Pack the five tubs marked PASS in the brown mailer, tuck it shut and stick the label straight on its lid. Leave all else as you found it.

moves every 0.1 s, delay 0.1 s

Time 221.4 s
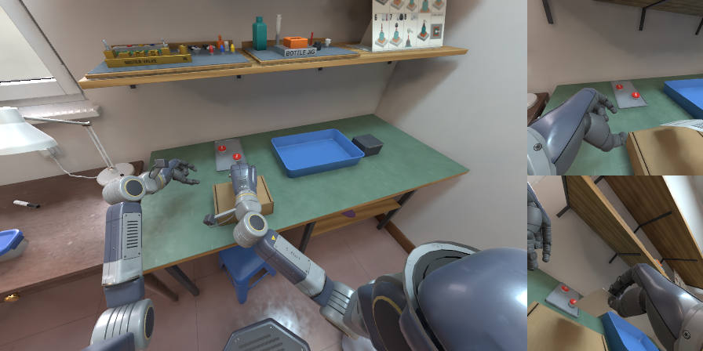C544 R477606362490557582484418555000t515540624i524551625m507552625r489543556l478542551e548635272 L435615368558573536536518408027t515482624i515424625m506457574r490460566l479461560e426626261 E484544

Rt500506498m499496498
R501507500501501499500 L508502502
R501519500501502498500 L521508509
R501526497501502498500 L530513514
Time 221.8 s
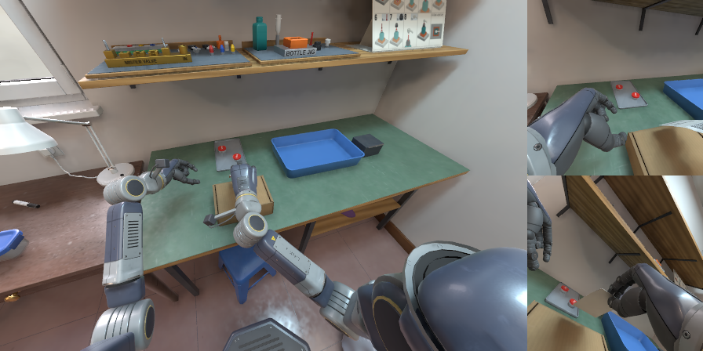C544 R477607363491557582484418555000t515540624i524551625m506552625r489543556l478542551e548635271 L436615369558573537536518408027t515482624i515424625m506457574r490460566l479461560e426626261 E484544

R503524492 L531514515500499500500
R504521488 L524510511
R504520487 L511503504
R503519488
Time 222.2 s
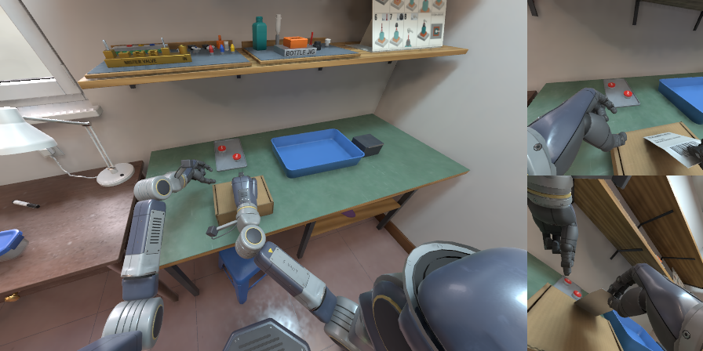C544 R478619359494556583484418555000t515540624i524551625m506552625r489543556l478542551e549637259 L448621375558573537536517408027t515482624i515424625m506457574r490460566l479461560e430626263 E484544

R503517490 L500499499
R503515491
R503513493
R503510495
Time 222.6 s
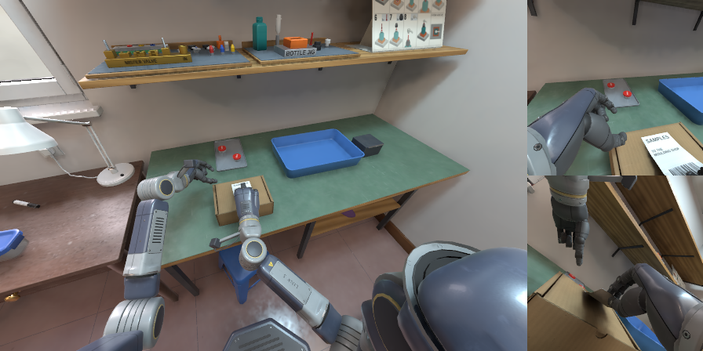C544 R480627355494556583484418554000t515540624i524551625m506552625r489543556l478542551e550637252 L448621375558573537536517409027t515482624i515424625m506457574r490460566l479461560e430626263 E484544

R501506496
R500503497
hold
hold
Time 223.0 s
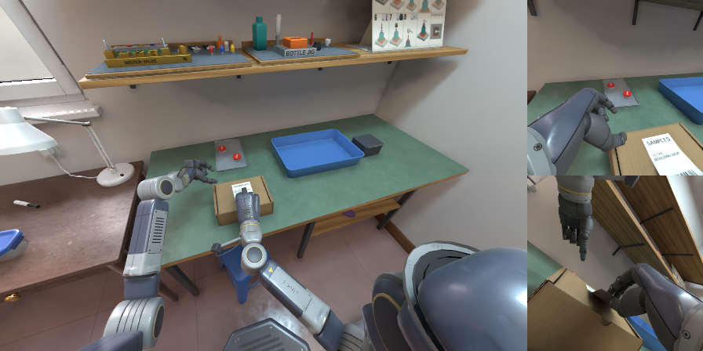C544 R480629354494556583484418555000t515540624i524551625m506552625r489543556l478542551e550637250 L448621375558573537536517409027t515482624i515424625m506457574r490460566l479461560e430626263 E484544

Ri499496499m500497499
hold
hold
hold
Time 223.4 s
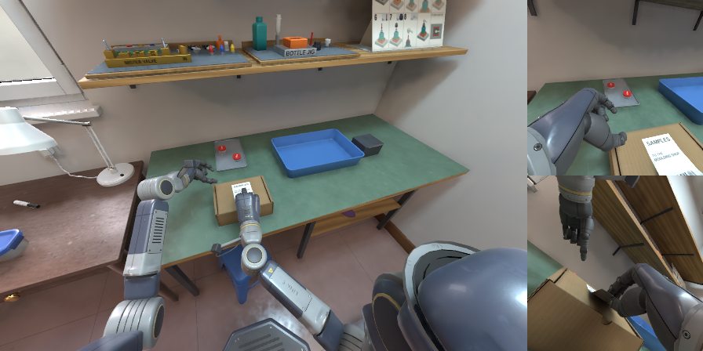C544 R480629354494556583484418555000t515539624i524551625m506552625r489543556l478542551e550637250 L448621375558573537536517409027t515482624i515424625m506457574r490460566l479461560e430626263 E484544

L519505504
L538510509
L546513511500501500500
L544513511
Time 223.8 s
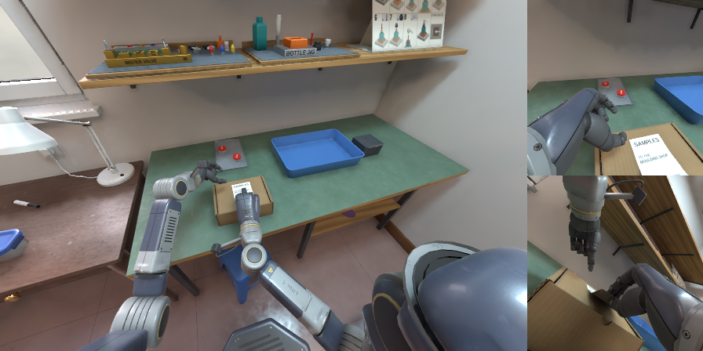C544 R480629354494556583484418555000t515539624i524551625m506552625r489543556l478542551e550637250 L459624378558573537536517408027t515482624i515424625m506457574r490460566l479461560e433626264 E484544

L532513507
L519513504
L509513501
L503512499
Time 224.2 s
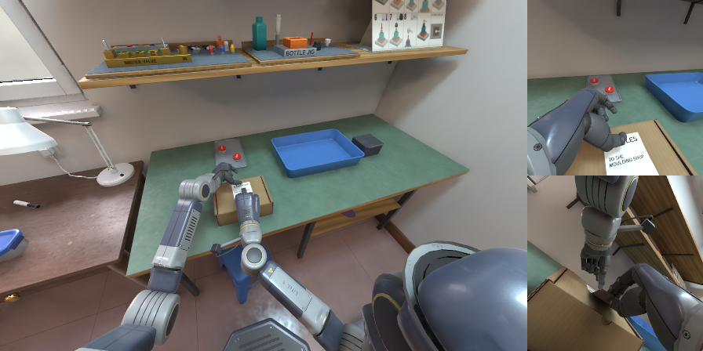C544 R480629354494556583484418555000t515539624i524551625m506552625r489543556l478542551e550637250 L472631382558573536536517408027t515482624i515424625m506457574r490460566l479461560e438625266 E484544

L500507499
hold
L500503499
Lt497501500
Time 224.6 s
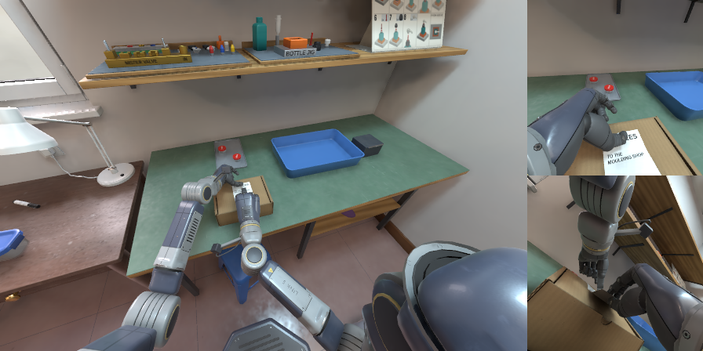C544 R480629354494556583484418555000t515539624i524551625m506551625r489543556l478542551e550637251 L472632382558573536536517408026t517481624i515424625m506457574r490460566l479461560e438626266 E484544

hold
Lt496502500
Rt501505499i499497499m500498499 L500502499500500501500
Rt500502500i500499500m500499500 Lt495502500
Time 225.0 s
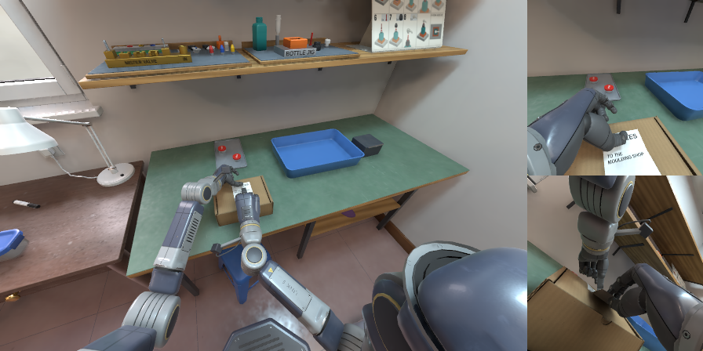C544 R480629354494556583484418555000t515539624i524551626m506551625r489543556l478542551e550637251 L471633382558573536536517408026t517481624i515424625m506457574r490460566l479461560e438626266 E484544

Rt500499500i500501500m500501500
Rt500498500i500502500m500502500 Lt494503500
Rt500496500i500504500m500504500 L500503499
Rt500495500i500505500m500505500 Lt494503500
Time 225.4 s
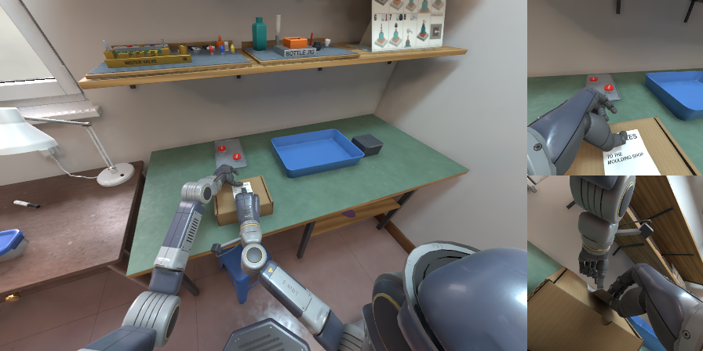C544 R480629354494556583484418555001t515537624i524553626m507553625r489543556l478542551e550637251 L472632382558573536536518408026t517481624i515424625m506457574r490460566l479461560e438626266 E484544

Rt500490500i500511500m500510500r500500503l501498503 L500503499t493503500
Rt500490500r500499504l500499503
Rt500490500r501497505l500499504
Rt500493500r500498506l500499502 Lt493503500
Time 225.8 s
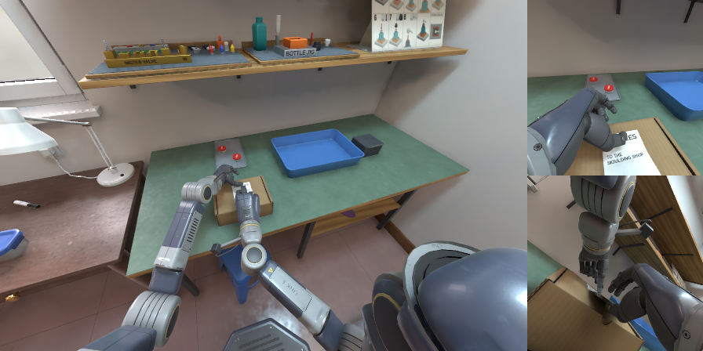C544 R480629354494556583484418555021t515527624i524563626m507563625r490541560l478541554e550637251 L472632382558573536536517408026t516481624i515424625m506457574r490460566l479461560e438626266 E484544

Rr500499505l501498504
Lt492503500
Rt499500500r500500502l501499503
Rt499501500
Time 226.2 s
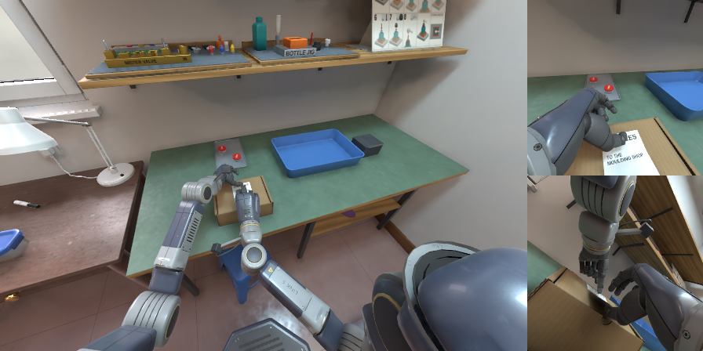C544 R480629354494556583484418554025t515524624i524564626m507563625r490540565l479539558e550637251 L472632382558573537536517408026t516481624i515424625m506457574r490460566l479461560e438626266 E484544

Rt499502500r500500501l500500502
Rt499503500 Lt492504500
Rt500505500 L500503498
Rt500505500 L501499493t492504500
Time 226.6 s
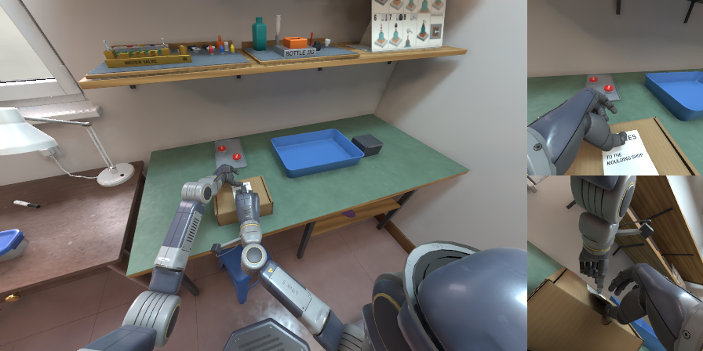C544 R480629354494556583484418555022t515527624i524564626m507563625r490540566l478539560e550637251 L472632382558573537536518408026t515481624i515424625m506457574r490460566l479461560e438626266 E484544

L503495486
L503499485
L503507489t498503500
L502508494t500502500
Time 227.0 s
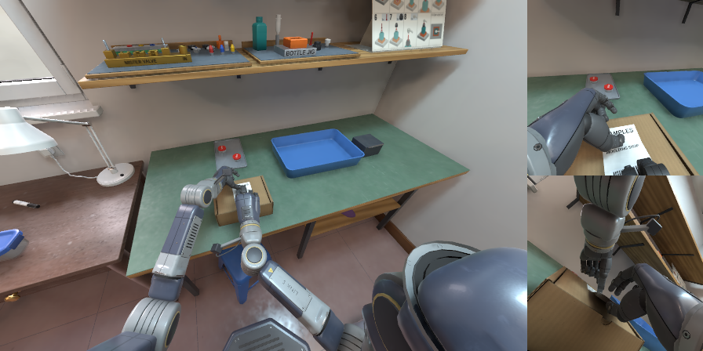C544 R480629354494556583484418555018t515530624i524564626m507563625r490540566l478539560e550637250 L473631378558573537536518408027t510482624i515424625m506457574r490460566l479461560e438627263 E484544

R501500499 Lt500504500
R502498495 Lt499506501
R504495490 Lt499507501
R504493488 L502505499t499507501
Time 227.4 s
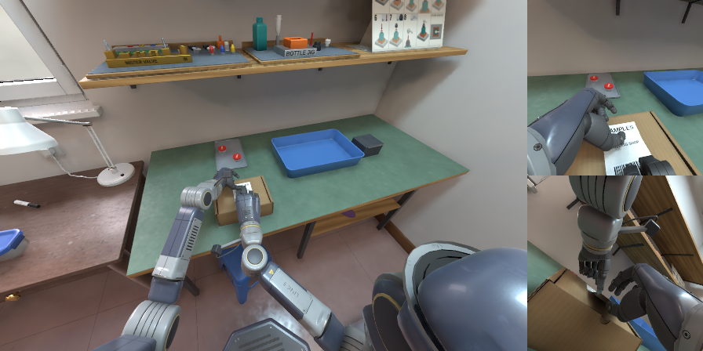C544 R481628352494556583484418555018t515530624i524564626m507563625r490540566l478539560e550636248 L473632377558573537536518408025t514480624i515424625m506457574r490460566l479461560e439628262 E484544

R504493488
R504495489 Lt499507500
R503496491 Lt498508500
R503496493
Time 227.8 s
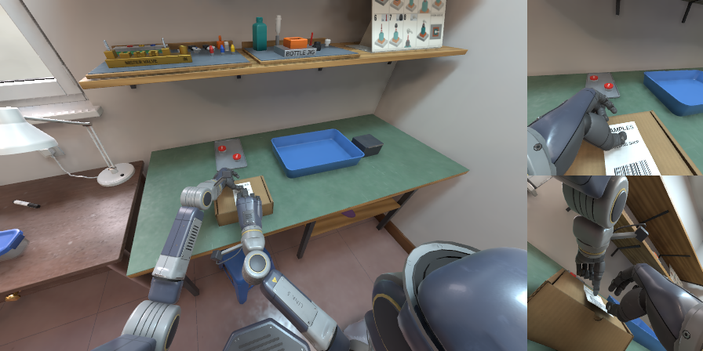C544 R482626347493556583484418555018t515530624i524564626m507563625r490540566l478539560e551636243 L473632377558573537536518408026t516481624i515424625m506457574r490460566l479461560e439628262 E484544

R502497495
hold
hold
R501500499
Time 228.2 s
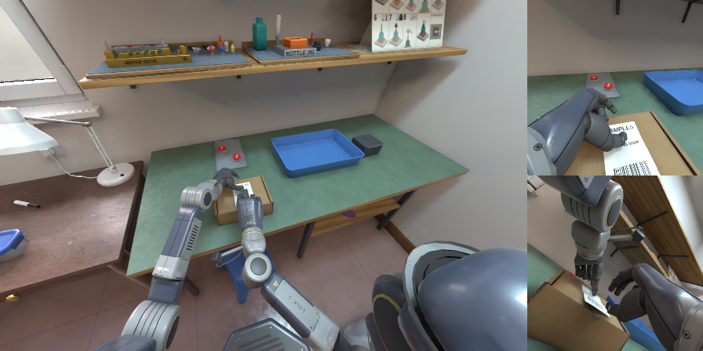C544 R482625346494556583484418555018t515530624i524564626m507563625r490540566l478539560e551635241 L473632377558573537536518408027t516482624i515424625m506457574r490460566l479461560e438628262 E484544

Lt496507500
R502499500500501500500t500496500i500503500m500504500 L502503497
R516492503500505500500t500488500i500512500m500512500 L503499491
R532484506500509500500t500484500i500515500m500515500 L505494485
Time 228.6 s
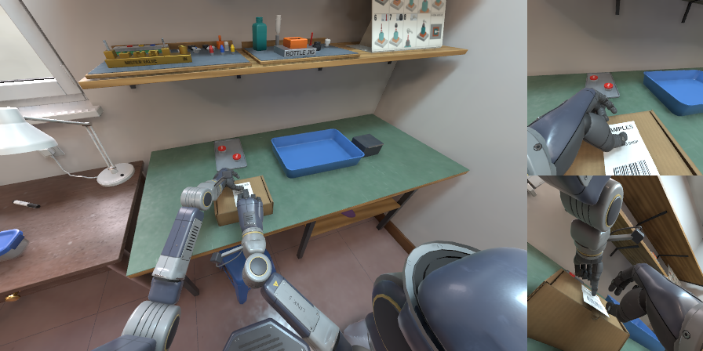C544 R485624347496556583485418555026t515527624i524567626m507567625r490540566l478539560e551635240 L473632375558573536536517408029t515484624i515424625m506457574r490460566l479461560e439629261 E484544

R539480507500510500500t500488500 L504499486
R540480507500511500500 L503506490t500498500
R540480508500512500500e494499497 L502507494t502495500
R540480509500512500500 L501505497t501496500
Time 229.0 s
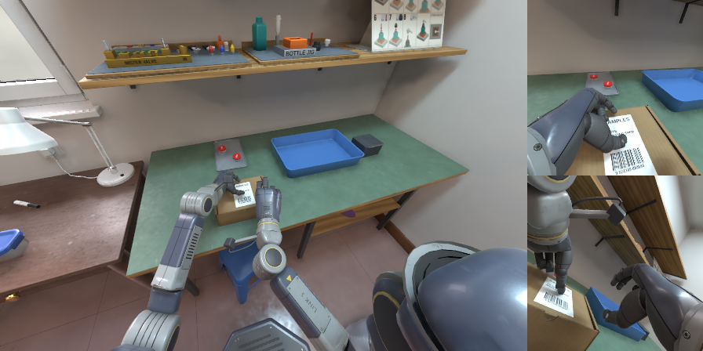C544 R503615351510556582495418557049t515515624i524579626m507579625r490540566l478539560e549635238 L474632371558573537536518408028t515483624i515424625m506457574r490460566l479461560e439630257 E484544

R540481509500511500500 L503499494
R538481508500510499500 L505494488
R525487504500507499500 L505498487
L503505489
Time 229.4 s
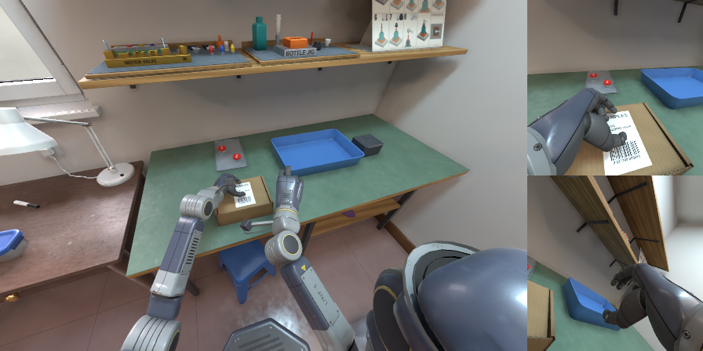C544 R519608354522557579502418558049t515515624i524579626m507579625r490540566l478539560e547635239 L476632367558573536536517408026t515481624i515424625m506457574r490460566l479461560e440632254 E484544

L501506494
L500503497
L502497493t499503500
L504493487t498504501
